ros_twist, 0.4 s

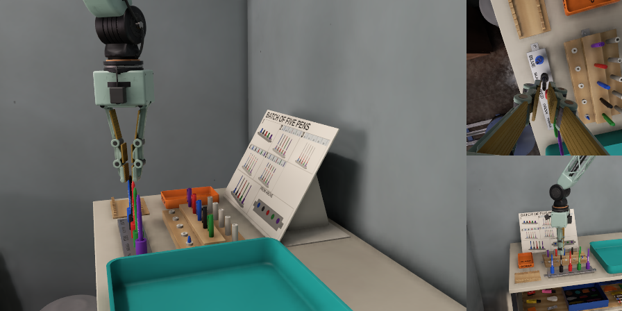R 631 -498 959, 0 0 -100, -37 -93 0, 15. Camera -449 -431 1223, 94 -28 -21, -29 -96 -1

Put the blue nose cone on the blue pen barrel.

twist: {linear: {x: -0.007, y: -0.019, z: 0.080}, angular: {x: 0.00, y: 0.00, z: 0.30}}
gripper: {position: 0.015}
